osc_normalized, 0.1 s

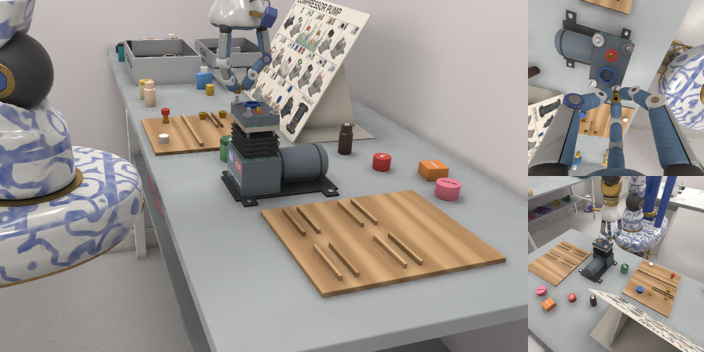R 396 50 180, 0 -1 -100, -97 24 0, 12, tips 0 -14 146, 12 6 146, -13 7 146. Base. Camera 167 -825 406, 28 87 -40, 96 -29 3

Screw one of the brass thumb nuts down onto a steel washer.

[0.001, 0.000, -0.008, 0.000, 0.000, 0.000, 1.00, 0.000, 0.000, 0.000, 0.000, 0.000, 0.000, 0.000, 0.000, 0.000, 0.000, 0.000, 0.000]
